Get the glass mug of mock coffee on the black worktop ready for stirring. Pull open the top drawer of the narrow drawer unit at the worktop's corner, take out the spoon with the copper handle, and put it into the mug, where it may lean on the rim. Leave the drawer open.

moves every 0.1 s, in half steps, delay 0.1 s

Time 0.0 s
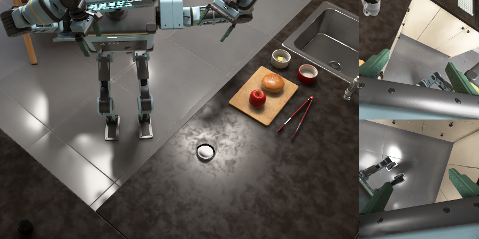C554 R431778540524596489478495403110e356770558 L545784567446565446419478554110e589811639

hold
R504512491499502498500
R510530476495504495500
R518554455492506492500
R522572439488508489500
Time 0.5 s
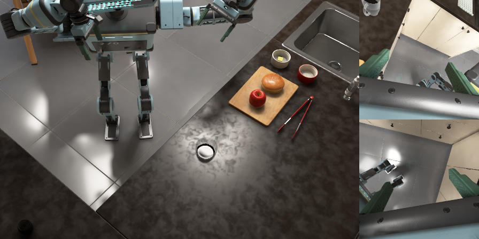C554 R434784535527595485475492404110e355774555 L545784568447565446419478554110e589811639

R523582432486508488500
R523584432487508486500
R523582432487510486500
R523582432485510486492e485544484
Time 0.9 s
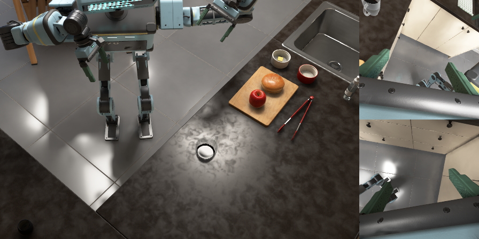C554 R439802521534590474467486407110e351785550 L545784568446565446419478554110e589811639

R523584434485510486500
R523582434487510486482
R523582432486510488500
R524582432486510488489
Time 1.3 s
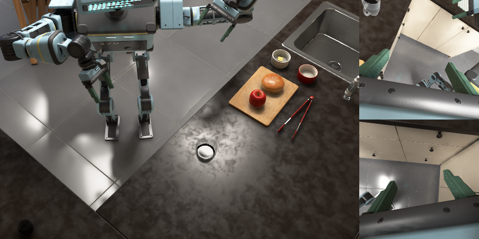C554 R443817508540584464460481410091e350792547 L545784568446565446419478554110e589811639

R525582434485508486500
R525582434485508486490
R525582432485510486500e515546483
R526580430487510486489
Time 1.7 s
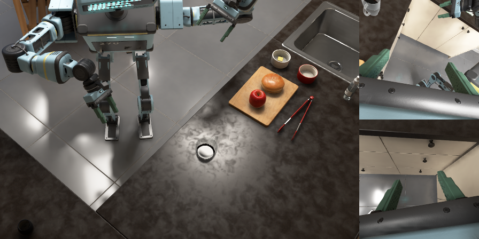C554 R450837491545575452451476416070e352806543 L545784567447565446419478554110e589811639

R528578431487510486500
R530578431485510486497
R532574432485510488500
R533568434486508488500
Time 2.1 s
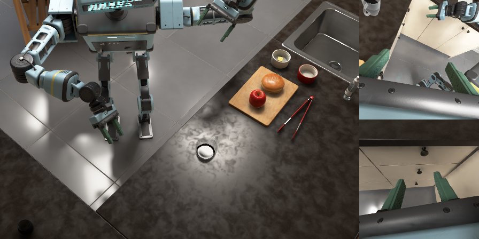C554 R456854476548565441442473423056e358819539 L545784567447565446419478554110e589811639

R531556444492506492500
R525542457
R515522473498502500500
R505508489498502500500
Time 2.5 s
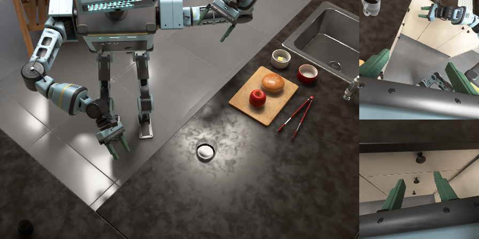C554 R461864467549561438439473425056e366826538 L545784567447565446419478554110e589811639

hold
hold
R503502497
R513512481e524500496
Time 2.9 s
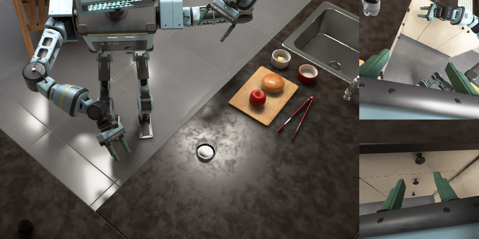C554 R462864466549561437439472426056e367826538 L545784568446565446419478554110e589811639

R526524463500500500492e547506493
R538532450e567514494
R541538444e577522499
R538538450e576522503
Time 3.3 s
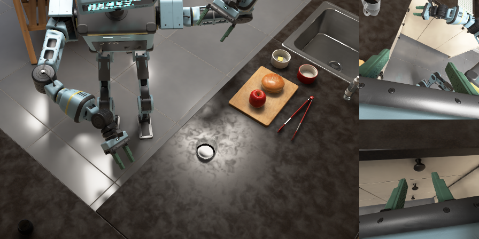C554 R469870457549561437439473426048e380829537 L545784567447565446419478554110e589811638

R531534458
R523526467498502500500
R519522476
R513516483
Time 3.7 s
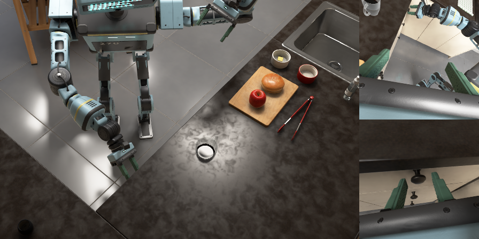C554 R474877449549561437438473426048e393833538 L545784567447565446419478554110e589811639

R509512488
R506508493
hold
hold
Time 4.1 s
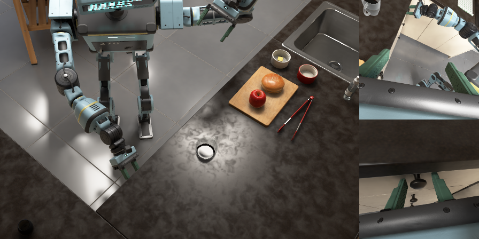C554 R476878448549560437438472426048e397834539 L545784567446565446419478554110e589811639

R498498500500500500460
R498500500500500500460
R500500500500500500460
R497498497500500500469
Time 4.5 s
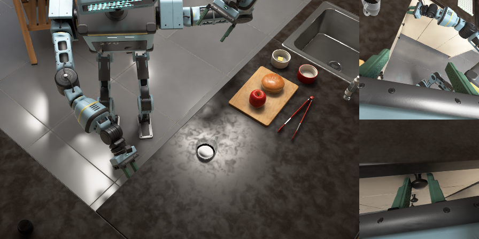C554 R476878448549560437439473426031e397834539 L545784568446565446419478554110e589811639

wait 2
R496498499
R483500510
R467500525
R439500546
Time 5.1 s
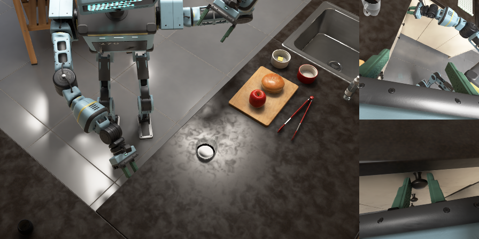C554 R474878450549560437438472426031e391834538 L545784567446565447419477554110e589811639

R415502567
R409502576
R411502572
R416502572
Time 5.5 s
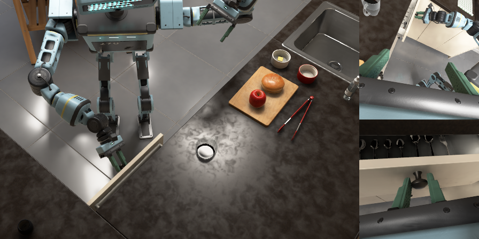C554 R458878462548559436438472427031e370834538 L545784567446565446419477554110e589811639

R415502573
R415502573
R415502575504498499500
R417502574
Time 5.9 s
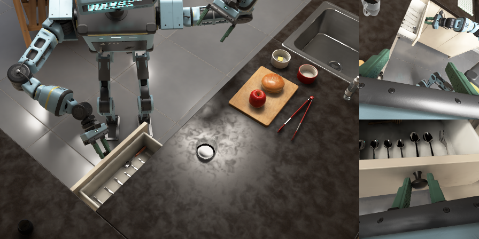C554 R437878479548559435438471427031e341836548 L545784567446565447419477554110e589811639

R417502574
R425502570
R432502563
R450502549
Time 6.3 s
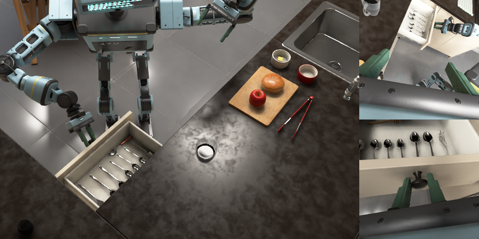C554 R422878491548559435438471427031e328836557 L545784567446565447419478554110e589811639

R468502535
R487502519
hold
R502502507
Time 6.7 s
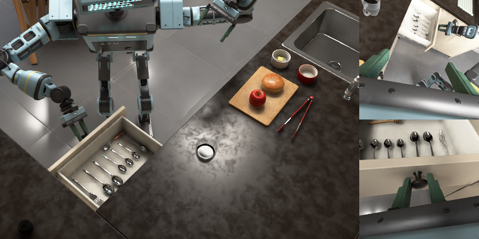C554 R415878496548560436438471427031e320835565 L545784567446565446419478554110e589811639

hold
R500500500500500500500
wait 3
R500500500500500500517 L483522485499502506500
L466546471499506510500
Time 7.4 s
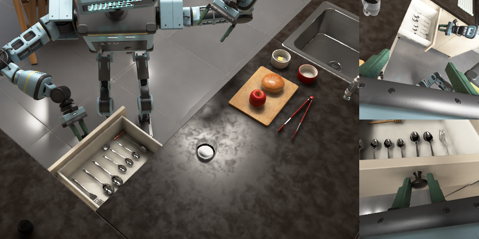C554 R415878496548560436438471427031e320835565 L545784567446565446419477554110e590814636

L451564457501508511500
R500494502 L442570452504508509492
R491474510502498499500 L436570451505508505500
R480452514 L439566449505508503486e500500492
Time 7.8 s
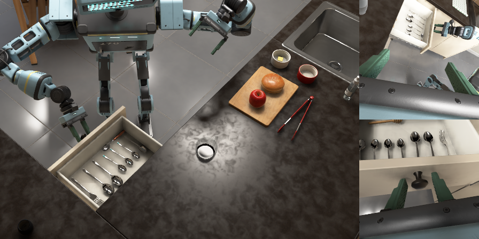C554 R415878497548560436438471427048e320835565 L535796559439562450423471558103e590824628

R474440506 L444556453507506504500e498510468
R473442493 L451544457506506501500e491530436
R470442480500500500522 L452542455506506500487
R464436464 L442546450511506497500
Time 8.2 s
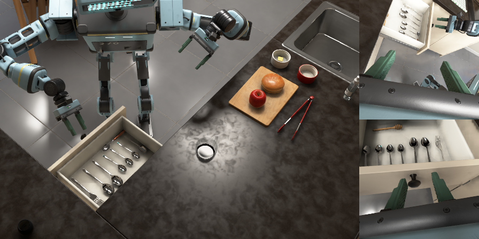C554 R410865497549560437439472426048e315827570 L522810548435563457428467561083e588829616

R461432451 L431548445515506491488
R460434438 L426548442518506484500
R459442432e504470493 L426548442519506480487
R461448432 L426550448520506478500
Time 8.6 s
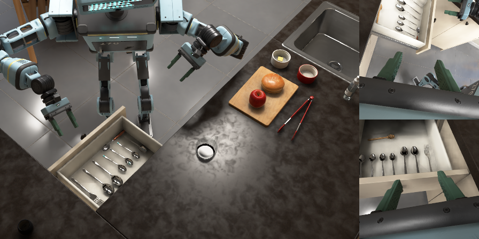C554 R402853488549560437439472426070e314822570 L509819538438570466428465560064e582833597

R462454439 L427556455522506479487
R469464451 L428560457520506478500
R476478465 L428564459520508478487
R488490482 L431568462518508480500
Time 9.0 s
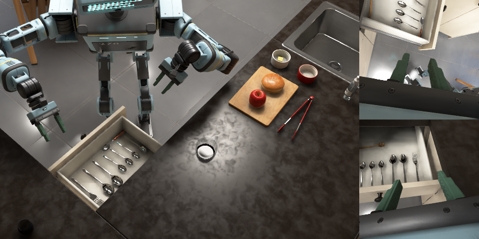C554 R394842475549560437439473426070e317818567 L491833527450585483425468558031e563833572

L433572464517508482495
L435572465517508484500
R500500500 L435572465516508485500
L436574467516508487500
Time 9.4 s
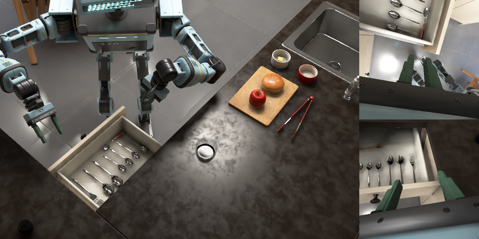C554 R393841473549560437439473426070e317818567 L476848519462592499425470559020e547835561

L438578468516508487500
L440580468514508487500
L441580471513508489500
L445578474513506491500
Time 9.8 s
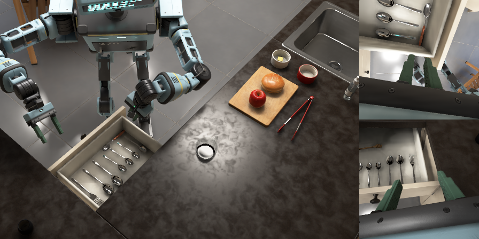C554 R393841473549560437439472426070e317818567 L465863513470595510426470560020e535837555

L452574478510504492500
L464562487505504495500
L477546492502502499500
L488522497
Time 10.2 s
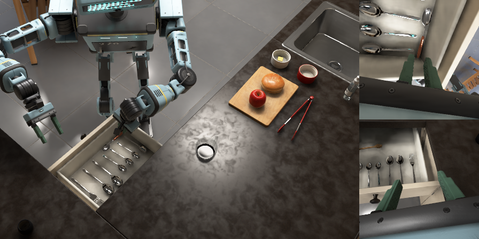C554 R393841473549560437439473426070e317818567 L454878509477595519427470561020e520840552

hold
L500500500
hold
L500506502500500500503
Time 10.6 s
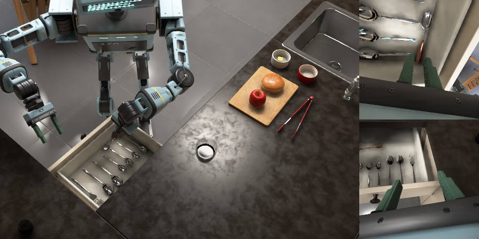C554 R393841473549560437439472426070e317818567 L453881508476595520427469561020e519841552

L495526511
L491548520500498500500
L489560526500496500500
L490560524
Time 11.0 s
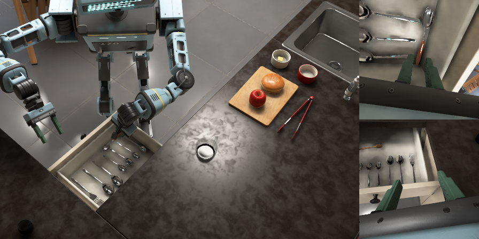C554 R393841473549560437439473426070e317818567 L451890512476595519426469560023e520847554

L489554518
L491542510
L494530507
L497522503
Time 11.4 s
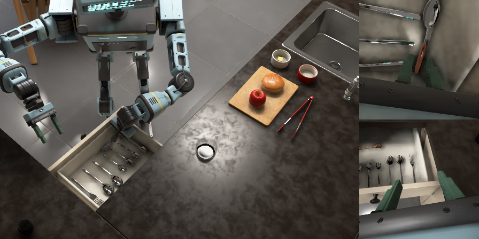C554 R393841473549560437439473426070e317818567 L450900515476595519426469559023e520852556

L498512501
hold
hold
L496494493500498502478
L490488483501498504500
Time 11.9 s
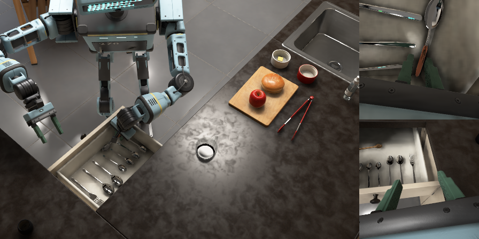C554 R393841473549560437439472426070e317818567 L449901515476595519426469559023e519852556

L477488467504500507500
L465494458504500507500
L454498453505500505500
L449500456503500505500
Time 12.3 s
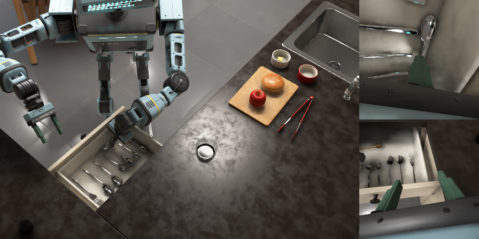C554 R393841473549560437439472426070e317818567 L444899508471593522427464558000e507848553

L458504469503500505500
L474506481
L488504491
hold
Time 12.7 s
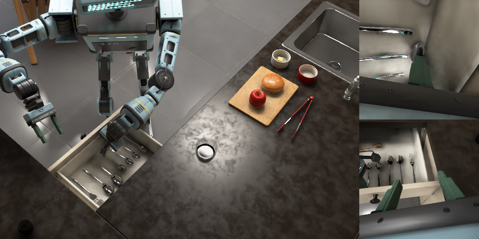C554 R393841473549560437439472426070e317818567 L436900502469592525428461557000e495844553

hold
hold
L500502500
L500506500
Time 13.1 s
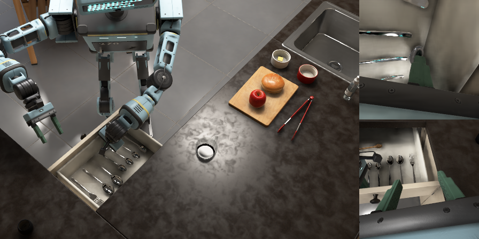C554 R393841473549560437439472426070e317818567 L436900502469592524428461557000e495844553

L500508500
L500510500
L500510500
L500510500
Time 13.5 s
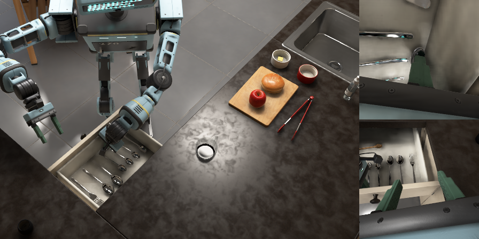C554 R393841473549560437439472426070e317818567 L436902502469592524428461557000e494844553

L500500500
hold
hold
hold
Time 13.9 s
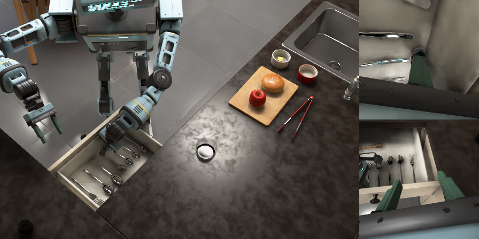C554 R393841473549560437439473426070e317818567 L436902502469592524428461557000e494844553

hold
hold
hold
L502502499
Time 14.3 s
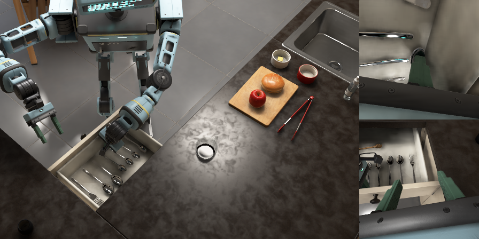C554 R393841473549560437439473426070e317818567 L436902502469592524428461557000e494844553

L507502496
L510500492
L510502492
L508500494
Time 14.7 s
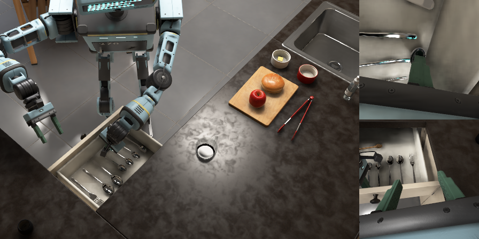C554 R393841473549560437439472426070e317818567 L438902500469592524428461557000e494843553

L505492495
L504486499500500500522
L508482508499500498500
L517482521
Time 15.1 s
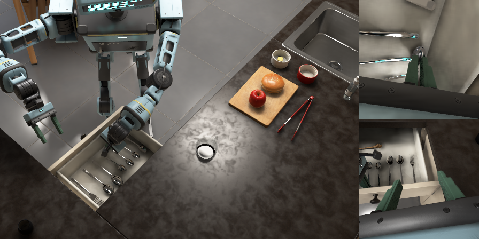C554 R393841473549560437439473426070e317818567 L439899500470592524428462558021e497843552

L530488536497500495500
L538494547495500495500
L539500551495500495500
L536504546498500493500
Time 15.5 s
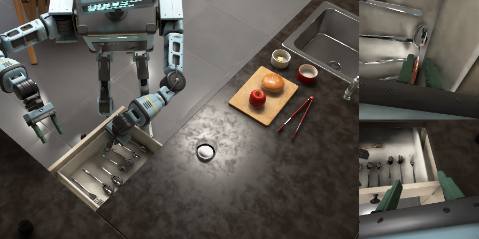C554 R393841473549560437439473426070e317818567 L446897509473594520426466559022e514849554

L524508535499500496500
L513508522499500498500
L506504510
hold
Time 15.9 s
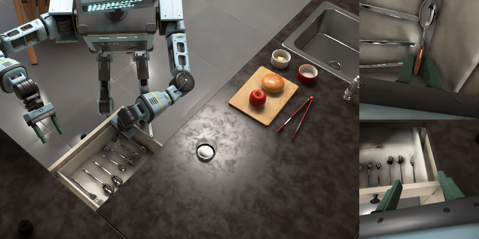C554 R393841473549560437439473426070e317818567 L450899515475595519425469559022e521851556

L500500500
hold
L500502500500500500495
L498504500500504498500
L498508500499506498500
L496510501499504498500
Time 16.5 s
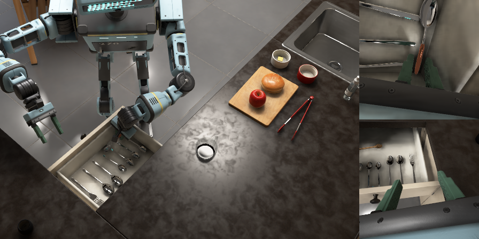C554 R393841473549560437439472426070e317818567 L450899515476595519426469560022e520851556

L498510501499502498500
L498510501497500497500
L498510501
L500510502
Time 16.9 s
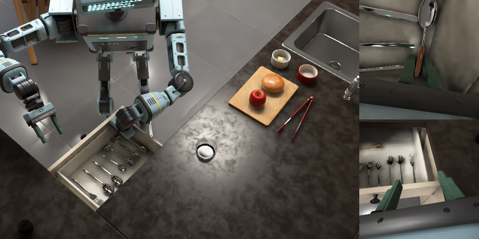C554 R393841473549560437439472426070e317818567 L449901515479596518426472562017e519852556

L500508502
L500508500
L500508500
L500500500
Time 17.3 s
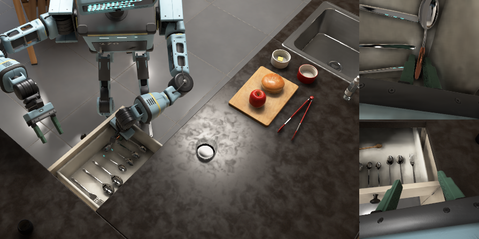C554 R393841473549560437439472426070e317818567 L449903515479596518426472562017e519852556

hold
hold
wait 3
L499502498
L499504498500500500483
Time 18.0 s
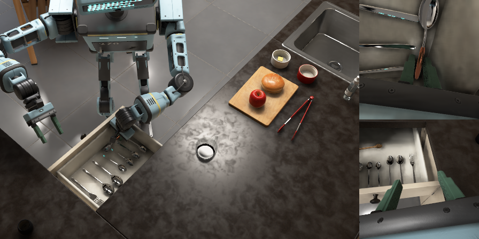C554 R393841473549560437439472426070e317818567 L449903515479596518426472561017e519852556

hold
L500504500
hold
hold
hold
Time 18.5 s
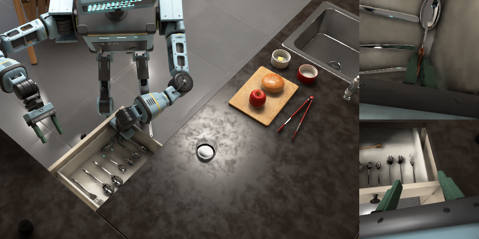C554 R393841473549560437439472426070e317818567 L449903515479596518426472561009e519852556

L502480492
L506454485500502498500
L517428475500506494500
L528416470499514487500
L533412459495520480500
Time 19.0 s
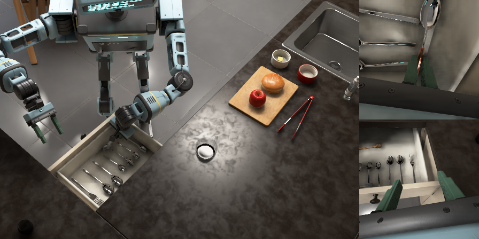C554 R393841473549560437439472426070e317818567 L452892511482597518427475564009e517843553

L531418450489524477500
L529424441483526477500
L529426435478526480500
L530428431474526479500
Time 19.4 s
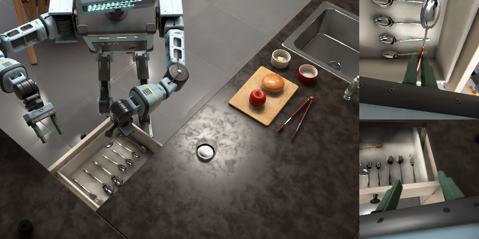C554 R393841473549560437439472426070e317818567 L458875500500599511438492578009e510827549

L530430431474524479500
L536430433477524478500
L539428434479524476500
L549426438482524475500
